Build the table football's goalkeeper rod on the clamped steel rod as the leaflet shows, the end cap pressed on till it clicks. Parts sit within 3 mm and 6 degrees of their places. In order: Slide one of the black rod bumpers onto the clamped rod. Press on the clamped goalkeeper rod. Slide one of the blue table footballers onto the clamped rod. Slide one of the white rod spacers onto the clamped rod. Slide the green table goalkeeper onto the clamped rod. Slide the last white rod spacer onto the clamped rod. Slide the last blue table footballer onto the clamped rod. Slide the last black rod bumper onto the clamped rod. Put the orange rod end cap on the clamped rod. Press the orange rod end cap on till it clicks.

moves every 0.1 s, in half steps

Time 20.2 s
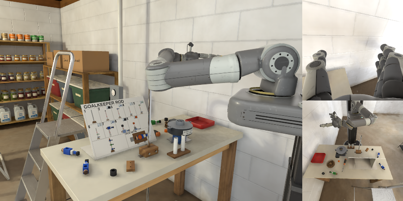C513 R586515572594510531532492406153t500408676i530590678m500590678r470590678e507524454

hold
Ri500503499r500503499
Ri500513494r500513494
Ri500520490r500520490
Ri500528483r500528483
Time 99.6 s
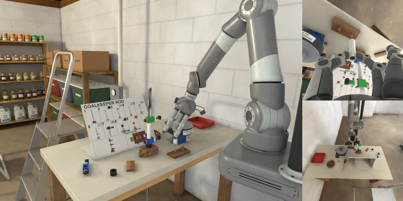C513 R534595520469594510459496409016t500479675i530604672m500517677r470605672e594460457

R480400501500504500500i500493504r500494503
R473396503
R471396502500504500500
R469394504500506500500r500497501
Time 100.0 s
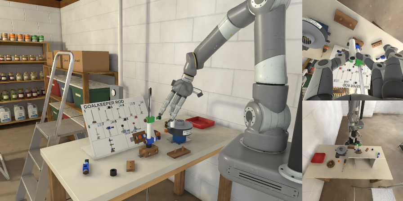C513 R529572520469594512456497410016t500479675i530598675m500517677r470600674e595457441

R467394503498506499500i500499500r500496502
R467396503497504501500
R467398503499504502500i500499500r500497501
R467396503500506500500i500498501
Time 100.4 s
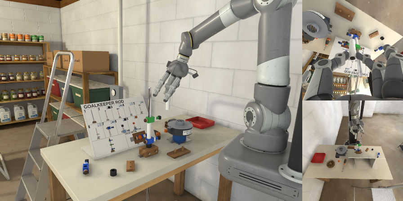C513 R521549520469594513453496412016t500479675i530597676m500517677r470595676e595457433

R466396505498506499500
R464398506500506500500
R462400505500506500500
R456400503500504500500
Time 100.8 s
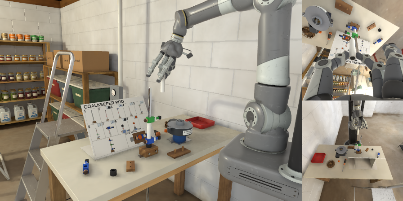C513 R513526521470594514449496414016t500479675i530595676m500517677r470595676e595457433

R447412504500504500500
R442430507500504500500
R445462506
R454492505
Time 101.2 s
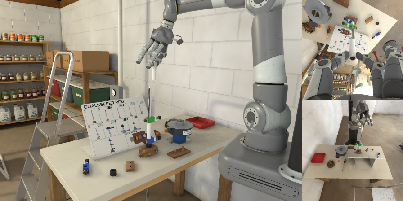C513 R502514522471595514447497415016t500479675i530595676m500517677r470595676e592458442

R469504504499500502500
R484504503
hold
R498500499
hold
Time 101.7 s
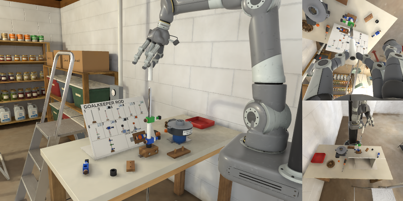C513 R498514523470594514447496416016t500479675i530595676m500517677r470595676e590458445

hold
hold
R502516501
R501530503501500498500
R499534502
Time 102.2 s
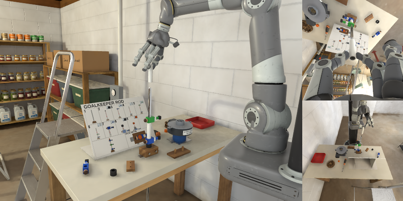C513 R499518523471595514447496416016t500479675i530595676m500517677r470595676e590458445

R500532500
R501528498
R500522500
R500520500
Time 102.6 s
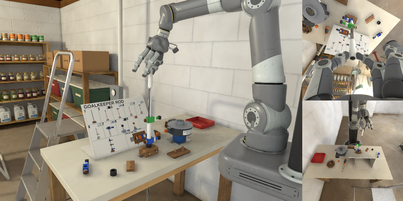C513 R498524523471595514447496416016t500479675i530595676m500517677r470595676e590458445

R500524500
R500538500
R500554500
R500574500
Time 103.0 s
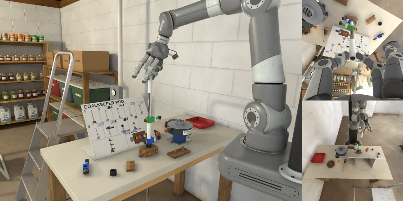C513 R498532523471595514447496416016t500479675i530595676m500517677r470595676e590458446

R502590501
R502598501
R500594500
R500578500e497506526
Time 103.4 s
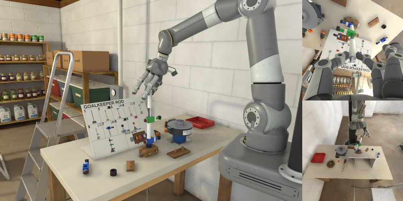C513 R498553523471595514447496416015t500479675i530595676m500517677r470595676e589459450

R500562500
R502542501
R501528498
hold
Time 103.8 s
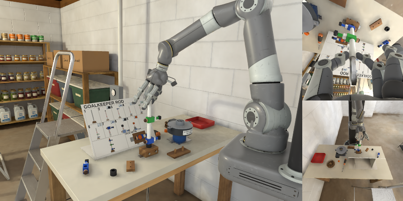C513 R499563523471595514447496416015t500479675i530595676m500518677r470595676e588460454

R500502500
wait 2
Rt500516493m500477490
R500498500t500506498m500492497
Rt500499500m500501500
R499496502t500498500m500502500
R500494500t500497500m500502500
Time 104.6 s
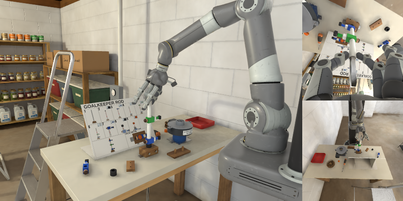C513 R499563523471595514447496416020t500477675i530595676m500520677r470595676e588460453

R500492500t500496500m500503500
R503488499t500487500i500514492m500513500r500514493
R505482498t500480501i500520488m500521501r500520489
R511470493t500474501i500520487m500526501r500520488
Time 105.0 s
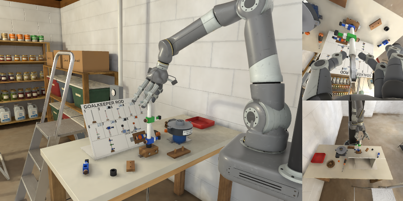C513 R499560523471595514447497415042t500466676i530606671m500532678r470606670e589460452

R516458486t500472500i500515489m500528500r500515489
R520452473500498500500t500471500i500511492m500528500r500511491
R524456462502494501500t500470500m500528500
R520474445502490501500t500477500i500504497m500522500r500504496
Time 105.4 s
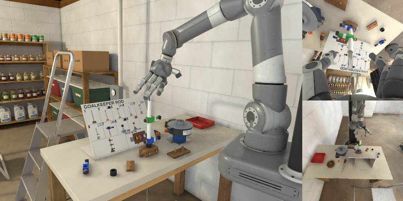C513 R503551517470594515448497414110t500434677i530623658m500566679r470622659e592457441

R510494431501488503500r500502498
R496510428501486503500t500492499
R485518431499486502500t500496499
R474524437499486502500t500498499
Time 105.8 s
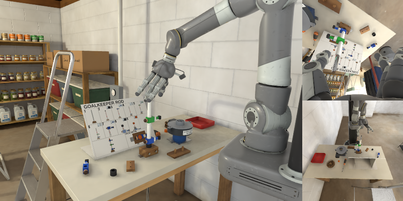C513 R503552502467594513457497410136t500420676i530624657m500579678r470624657e595457429

R463530442501486503500
R456534452501484503500
R452538462501484503500
R448542473501484503500
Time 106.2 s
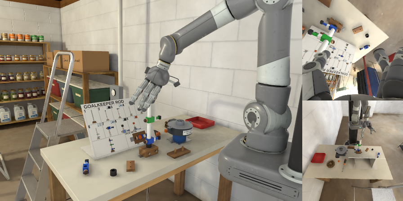C513 R494559491464593510468498405137t500419676i530624657m500579678r470624657e593457432

R444544478501482503500
R442546483499482504500
R442546490499484504500
R443546492501484504500
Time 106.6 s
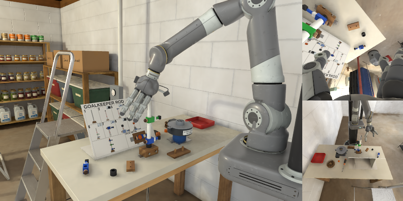C513 R481569487462592505481497402137t500419676i530624657m500579678r470624657e586459446

R443546492502482505500
R443546492501482503500
R443546494501484503500e455530565
R443546494501486504500
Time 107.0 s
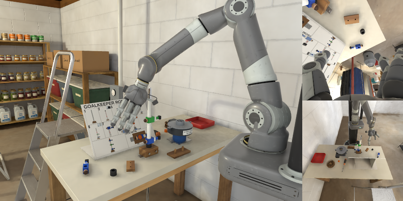C513 R468580485460592501494498400137t500419676i530624657m500579678r470624657e576464460

R443546494501484504500
R442548496501484504500
R444550497501486504500
R446548496501486504500
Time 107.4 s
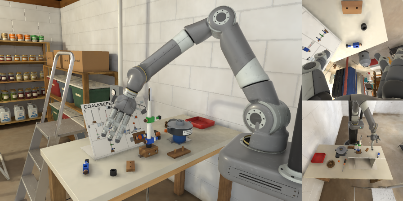C513 R455591484458591496506498400137t500419676i530624657m500579678r470624657e565473471

R447548494501486504500
R446550496501486503500
R446552496499486502500
R449554494499488504500
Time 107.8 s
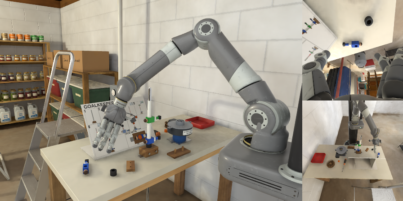C513 R443602482458590491517498401137t500419676i530624657m500579678r470624657e554484479

R453556496501488504500
R459556496501492503500
R465554496501494503500
R474548495
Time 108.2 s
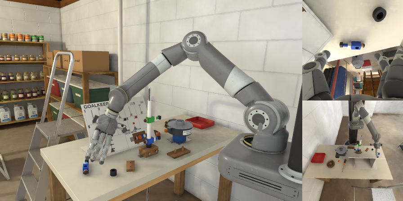C513 R434614481457589488524498403137t500419676i530624657m500579678r470624657e544495484

R484538496
R491526497
R494516500
R496510501
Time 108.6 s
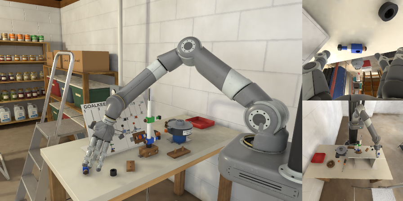C513 R431621480456589488524499403137t500419676i530624657m500579678r470624657e540500485

R498506499
hold
hold
hold
R495510496498498499500t500506500m500496500
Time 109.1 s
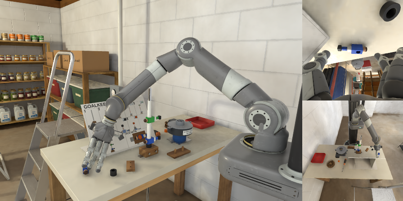C513 R431622480456589488524499403137t500419676i530624657m500579678r470624657e540500485

R491522495
R487532495500498500500m500496500
R485534495t500500501m500497501
R487530495t500507502i500498502m500485502r500497503
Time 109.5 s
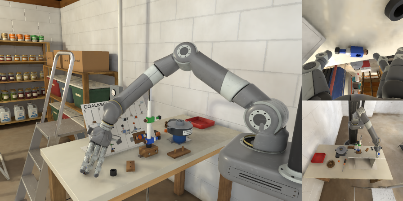C513 R428628479457589487526498403127t500424676i530624657m500574679r470624657e536506485

R490524498t500500501i500500499m500497500r500501500
R492514499t500509501i500498502m500486501r500496503
R496508499t500498498i500502498m500507498r500501499
Rt500498499i500505496
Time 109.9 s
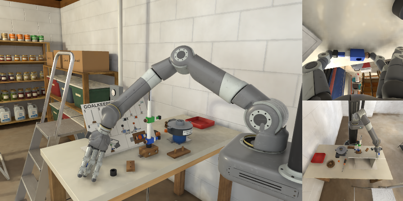C513 R426632479457589487526498403113t500429677i530621660m500564680r470622659e534509485

R500500500i500504496m500510498
Ri500502498m500504499
Rm500501500
Rt500507499m500495500
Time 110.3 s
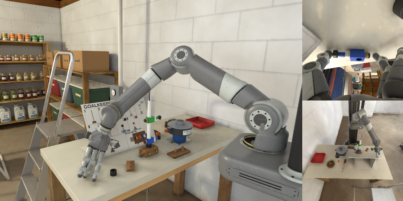C513 R426632479457589487526498403124t500426676i530625657m500573678r470624657e534509485

Rt500506499m500489500
Rm500495500
Rt500501500m500494500
Rt500500501m500493501
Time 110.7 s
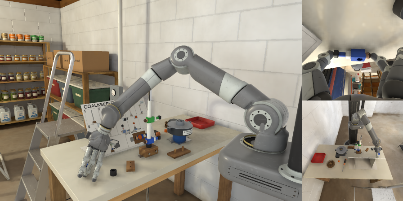C513 R426632479457589487526498403112t500430676i530625657m500565678r470624657e534509485

Rt500510502i500494505m500478501r500495504
Rt500521501i500493506m500466498r500493506
Rt500525501i500493506m500464497r500492506
R500498500t500527500i500492506m500464496r500492506
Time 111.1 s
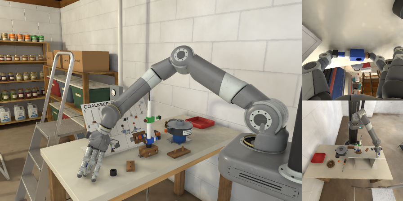C513 R426632479457589487526498403107t500431676i530618663m500561679r470617663e534509485

R502480501t500523500i500492506m500467497r500492506
R504458501t500520500i500492506m500470497r500492505
R513430500500506500500t500518500i500492505m500473498r500492505
R521410501500514500500t500515501i500492505m500476499r500492505
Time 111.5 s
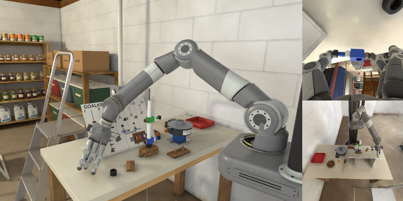C513 R428620479456589488522498403107t500432676i530607670m500562678r470607670e537502484

R534400506500520500500t500513501i500493504m500479499r500492505
R543402516498524499500t500512501i500493504m500481499r500492504e554414458
R549406528498526499500t500511501m500482500r500492504
R551410535500526500500i500496502m500483500r500494503
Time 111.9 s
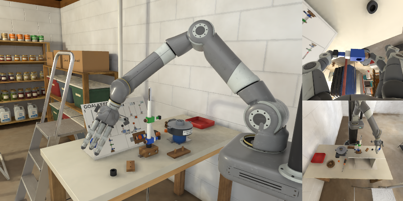C513 R438599483454589496504498400108t500431676i530600674m500562678r470598675e549484475

R551412542501526498500t500510501i500497501
R552412544501526498500t500512501m500482500
R552414544501528498500t500519500i500498500m500473498r500501500
R555414543499528497500t500526500i500499500m500462496
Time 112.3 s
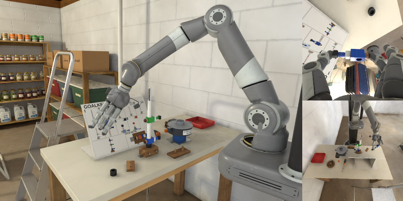C513 R449580493455589506483498401107t500431676i530597675m500562678r470596676e562471466

R552414544498528499500t500527500i500498501m500460495r500500499
R554416545500528500500r500499500
R556416546501528498500r500499500
R555414543501528498500
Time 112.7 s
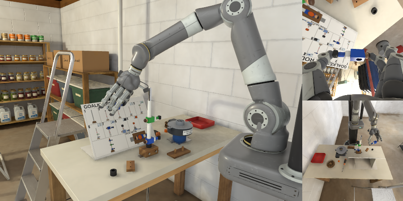C513 R461561503457589515463498407107t500432676i530595676m500562678r470595676e574464456

R554416545501528498500
R556418546501528498500
R558420544498530499500
R565422545498530499500
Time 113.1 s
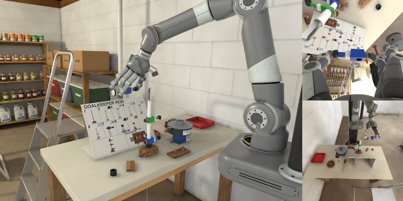C513 R474543513461589524443497418107t500432676i530595676m500562678r470595676e583459447

R574432544501530498500
R581444540501530498500
R588466538501528498500
R587486536501524498500
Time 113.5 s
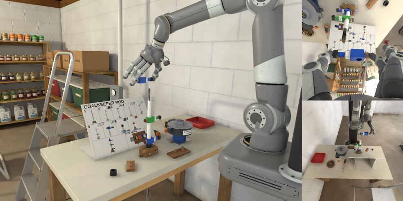C513 R493533521467589532427498432107t500432676i530595676m500562678r470595676e591457439

R570502530501516498500
R548508521
R527508514
R512506509
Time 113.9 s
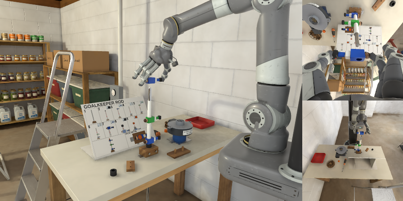C513 R502534526469589534424498435107t500432676i530595676m500562678r470595676e594457435

R505502504
hold
R500500500500502500500
R500500500
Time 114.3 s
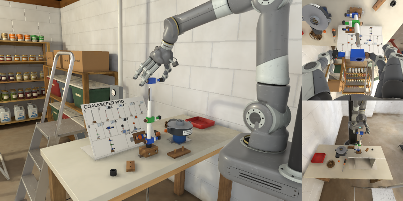C513 R502534526470589534423498436107t500432676i530595676m500562678r470595676e594457435

hold
hold
R502510501498496499500
R502518501497492501500
R500522500
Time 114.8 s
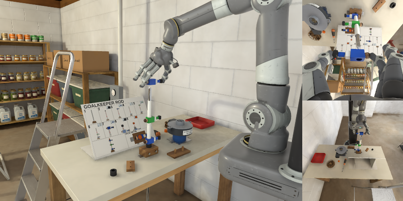C513 R503536526469589532425497434107t500432676i530595676m500562678r470595676e594457436

R501522498
R499522497
R500524500
R500534500
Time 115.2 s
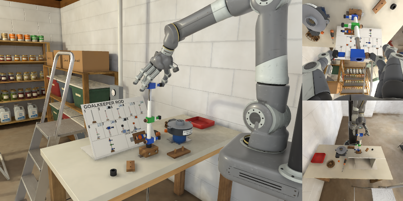C513 R503541526468589532425497433107t500432676i530595676m500562678r470595676e593457436

R500544500
R500554500
R500558500
R502548501
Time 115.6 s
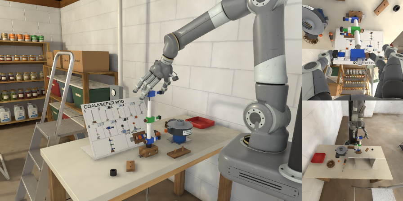C513 R503553526468589532425497433107t500432676i530595676m500562678r470595676e591457439

R502530501
R501512498
hold
R500504500
hold
Rt500520500i500499500m500470498
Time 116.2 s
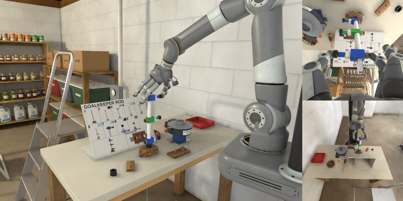C513 R503556526468589532425497434107t500432676i530595676m500562678r470595676e591457440

Rt500507500i500499500m500490500
Rt500499500i500501500m500501500
Rt500498500i500501500m500502500
Rt500497501m500502501
Rt500496501m500503501
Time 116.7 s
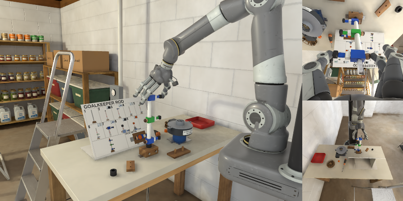C513 R503557526468589532425497434114t500429676i530596676m500566678r470595676e591457441

Rt500492500i500514492m500510500r500514493
Rt500494500i500517491r500520489
R500498500t500497499i500519488m500506499r500519488
R506486496t500500499i500516489r500515489
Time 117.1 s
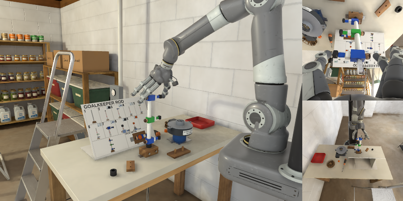C513 R503557526468589532425497433128t500423676i530614666m500574678r470615665e591457441

R510474491i500512491r500511491
R513468488
R510468489i500503497r500504497
R506480494i500502498
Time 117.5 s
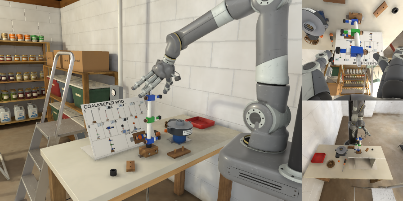C513 R505550523468589532425497433128t500424676i530622660m500575678r470625657e594457436

Ri500503497
Ri500505496
hold
R501498498t500504500i500502498m500495500
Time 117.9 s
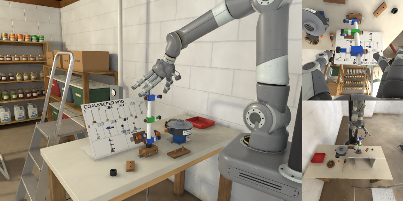C513 R505550523468589532425497434127t500424676i530625657m500574678r470624657e594457435

R506482494t500512500m500487500
R512466485m500487500
R513454464500498500500t500509500m500487500
R504458448500496500500t500505500m500487500
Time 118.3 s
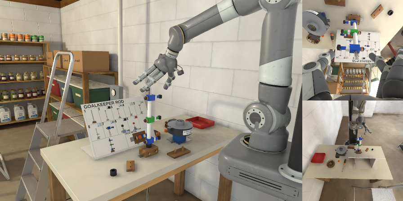C513 R507542518467589532426497433101t500435676i530625657m500559678r470624657e597456430

R484494439498494499500t500505500m500487500
R465536437498492499500t500507500m500488500
R457558442498492499500t500509500m500488500
R456564444498494499500t500510500m500489500
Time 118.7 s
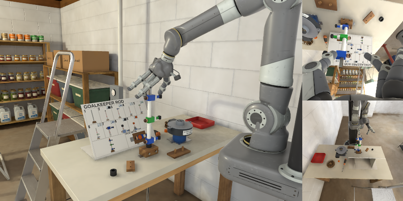C513 R500550504467590529430497429079t500442676i530625657m500544678r470624657e598456427

R458566446498494499500t500510500m500495500
R459568447497492501500t500509500m500495500
R461568448t500512500
R461568448500494500500t500507500m500499500
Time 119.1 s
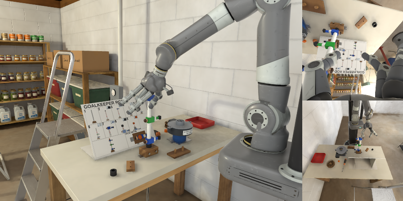C513 R491565492466590527433496426062t500453676i530625657m500538678r470624657e593457432

R459570449500492500500t500505500i500498502m500490499r500499501
R459570449497492501500t500503500i500500499m500499500r500500499
R461568450497494501500t500501500i500500499m500499500
R463570450500494500500t500504500i500501499m500504500r500502498
